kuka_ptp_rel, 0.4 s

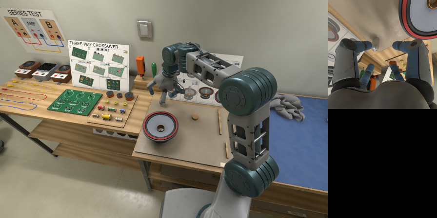R joints 21 -64 22 81 -4 60 -52, 566 287 148, 19 23 -96, -18 96 19, 80, tips 0 -49 157, 49 0 157, 0 49 157, -49 0 157. Torso joints 534. Base. Camera 18 177 654, 65 12 -75, 18 -98 0

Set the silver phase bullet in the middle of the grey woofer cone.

PTP_REL {A1 -9.89, A2 13.39, A3 14.36, A4 -21.45, A5 -0.69, A6 18.75, A7 -31.09}
GRIP(79.9)
